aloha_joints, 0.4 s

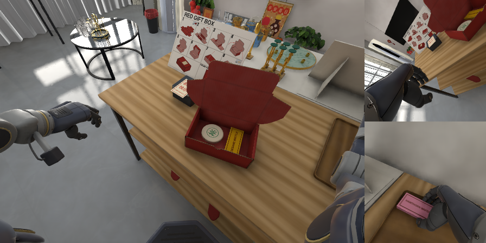R joints 55 64 -19 23 -25 -74 102, 388 -786 22, 15 -24 -96, -73 -68 5, 46, tips 16 14 124, 21 76 126, 4 75 125, -12 75 122, -27 90 109. L joints 89 62 -72 128 69 -74 -9, 412 264 183, 24 9 -97, -81 57 -15, 32, tips 15 -23 124, 21 -70 125, 4 -71 125, -13 -71 122, -28 -73 110. Torso joints 541. Base. Head -3 52. Camera 108 -4 595, 61 -3 -79, -5 -100 0
[1.550, 1.074, -1.256, 2.236, 1.207, -1.290, -0.154, 0.33, 0.015, -0.023, 0.124, 0.021, -0.070, 0.125, 0.004, -0.071, 0.125, -0.013, -0.071, 0.122, -0.028, -0.073, 0.110, 0.968, 1.116, -0.326, 0.407, -0.433, -1.285, 1.775, 0.48, 0.016, 0.014, 0.124, 0.021, 0.076, 0.126, 0.004, 0.075, 0.125, -0.012, 0.075, 0.122, -0.027, 0.090, 0.109, 0.541, 0.000, 0.000, 0.000, -0.048, 0.907]

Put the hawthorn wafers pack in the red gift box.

[1.551, 1.073, -1.256, 2.236, 1.208, -1.290, -0.155, 0.33, 0.015, -0.024, 0.124, 0.021, -0.070, 0.125, 0.004, -0.070, 0.125, -0.013, -0.071, 0.122, -0.028, -0.072, 0.110, 0.971, 1.110, -0.325, 0.440, -0.432, -1.307, 1.763, 0.31, 0.017, 0.038, 0.120, 0.020, 0.065, 0.124, 0.004, 0.068, 0.124, -0.012, 0.072, 0.121, -0.027, 0.087, 0.110, 0.541, 0.000, 0.000, 0.000, -0.048, 0.907]
